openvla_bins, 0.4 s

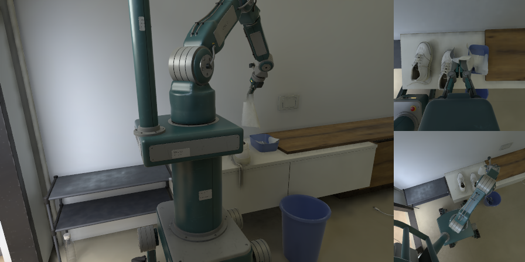R 286 -208 1414, -18 57 80, 95 -12 29, 0. Base. Camera 1052, -3 -96 -29

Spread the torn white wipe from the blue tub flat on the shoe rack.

55 135 114 126 104 124 0 128 128 128
